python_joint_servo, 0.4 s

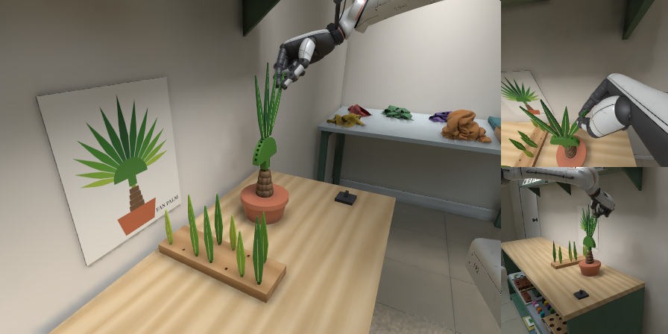R joints 53 30 71 32 79 -53, 632 -392 1196, 29 58 -76, 90 -43 1, 0, tips 22 56 176, 23 76 177, 9 63 89, -15 60 80, -31 59 72. Torso joints 539. Base. Camera 490 480 1315, 24 -88 -40, -96 -26 -1
arm.servo_j([0.931, 0.519, 1.232, 0.555, 1.370, -0.929])
arm.gripper.move(0.000)
arm.move_thumb(0.022, 0.056, 0.176)
arm.move_index(0.023, 0.076, 0.177)
arm.move_middle(0.009, 0.063, 0.089)
arm.move_ring(-0.015, 0.060, 0.080)
arm.move_little(-0.031, 0.059, 0.072)
torso.move(0.539)
base.move(0.000, 0.000, 0.000)

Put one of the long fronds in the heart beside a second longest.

arm.servo_j([0.926, 0.513, 1.254, 0.565, 1.354, -0.935])
arm.move_thumb(0.023, 0.071, 0.170)
arm.move_index(0.026, 0.060, 0.171)
